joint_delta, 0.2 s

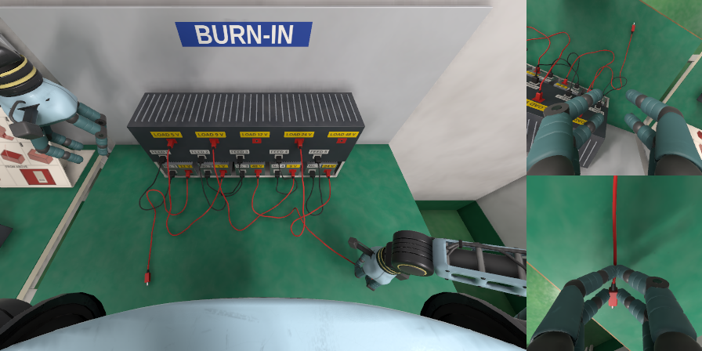R joints 63 88 -120 138 41 -57 103, 211 -293 54, 0 0 -100, 80 -59 0, 0, tips 18 -2 129, 19 7 131, -19 9 131, -19 -12 131. L joints 110 80 -90 116 102 -107 -28, 389 349 383, 0 0 -100, -42 91 0, 28, tips 18 22 131, 19 -22 131, -19 -22 131, -19 22 131. Torso joints 798. Base. Head 0 57. Camera 122 0 685, 55 0 -84, 0 -100 0

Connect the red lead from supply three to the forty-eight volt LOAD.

R534500533511567462381500t501538464i500451437m500450437r500551440 L500500500500500500500501i500500500m500500500r500500500 B500500500
